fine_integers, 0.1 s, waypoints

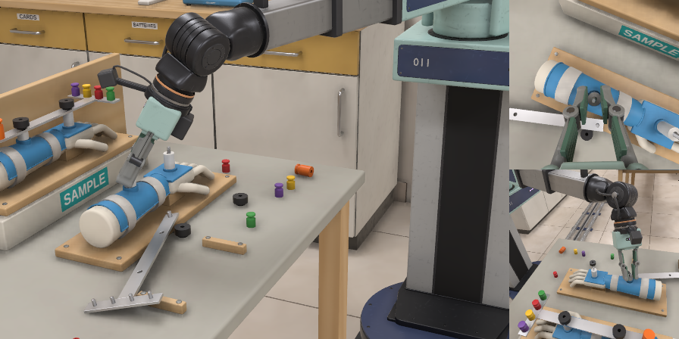R 784 -359 85, 21 -46 -86, -90 -43 0, 17. Camera 1678 291 516, -84 -41 -37, -43 90 -2
78382,-35906,8511,23517,-14914,6376,1664

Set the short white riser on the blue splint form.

78377,-35909,8412,23597,-14920,6425,2781
